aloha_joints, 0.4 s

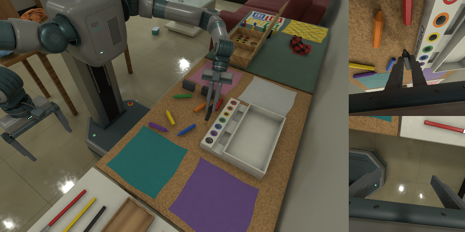R joints 21 118 -28 133 -74 69 -152, 330 -504 140, 0 0 -100, 0 -100 0, 128. L joints 78 32 -79 92 -90 58 -24, 696 15 72, 18 -59 -79, 98 20 8, 18. Torso joints 573. Base. Camera 891 -577 711, -36 55 -76, 83 55 0
[1.364, 0.556, -1.382, 1.607, -1.572, 1.010, -0.412, 0.14, 0.359, 2.054, -0.492, 2.319, -1.285, 1.206, -2.649, 1.00, 0.573, 0.000, 0.000, 0.000]

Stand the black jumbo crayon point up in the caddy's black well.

[1.474, 0.487, -1.420, 1.598, -1.622, 1.121, -0.604, 0.08, 0.359, 2.054, -0.491, 2.320, -1.285, 1.206, -2.649, 1.00, 0.573, 0.000, 0.000, 0.000]
